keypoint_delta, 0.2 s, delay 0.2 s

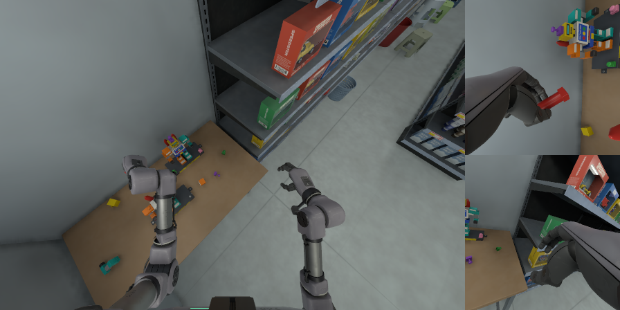R 216 648 184, -29 90 31, -7 -34 94, 50, tips 15 15 124, 23 79 125, 5 79 125, -11 40 66, -27 37 60. L -409 623 198, -66 74 -14, 18 -3 -98, 17, tips 15 -30 124, 22 -63 125, 5 -61 125, -12 -43 56, -28 -39 51. Base. Head 0 66. Camera 980, 0 91 41, 100 0 0

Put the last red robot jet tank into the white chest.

R498500500501502495500499504t500500500i500500500r500500500l500500500 L498500500498499514503499485t501487496i499506498m500507497r500500501l500500500 B513448499
